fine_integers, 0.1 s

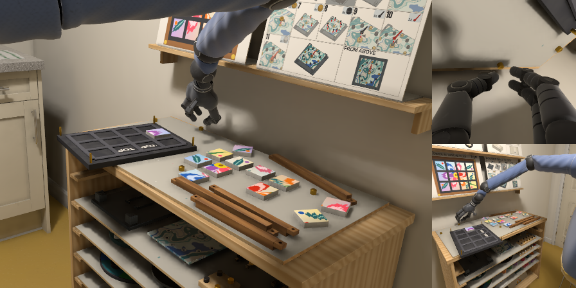R 1002 -59 62, 56 37 -74, -13 92 36, 20, tips 0 -22 177, 15 21 178, -15 21 178. Base. Camera -246 -902 493, 80 50 -33, 55 -83 7
100192,-5910,6160,-145,24709,5230,2001,0,-2197,17657,1517,2053,17826,-1517,2055,17807,0,0,0

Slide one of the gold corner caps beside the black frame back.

100555,-6066,5731,-281,24601,5320,2003,0,-2202,17655,1517,2035,17820,-1517,2041,17801,-6,-7,-10
